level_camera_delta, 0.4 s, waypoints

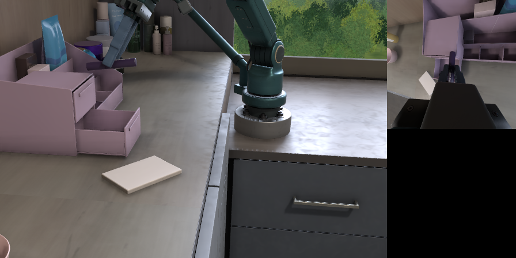R -153 221 901, -44 85 -27, 11 35 93, 15. Camera 369, 0 37 93, 100 -1 0

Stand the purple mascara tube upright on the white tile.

R502530488500500500498
